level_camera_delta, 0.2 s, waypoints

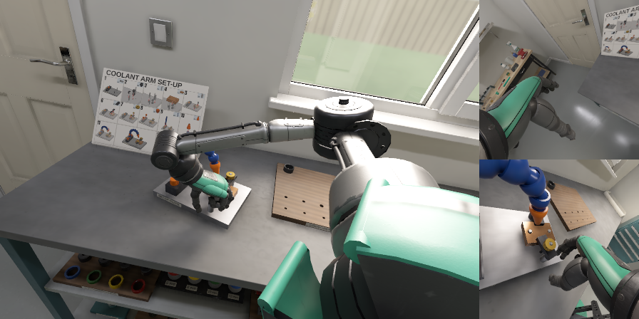R -19 422 416, 0 100 0, 93 0 37, 43, tips 15 18 124, 24 77 125, 6 76 126, -10 41 66, -22 39 60. L -357 -1 225, 0 100 0, 80 0 -60, 96, tips 15 12 123, 21 -106 124, 4 -106 125, -13 -107 122, -28 -104 102. Base. Head -53 26. Camera 487, 8 53 84, 99 -14 0

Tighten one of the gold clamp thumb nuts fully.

R500499499500500500497t500499500i501494500m500500500r500500500l500500500 L499500500 B500500500
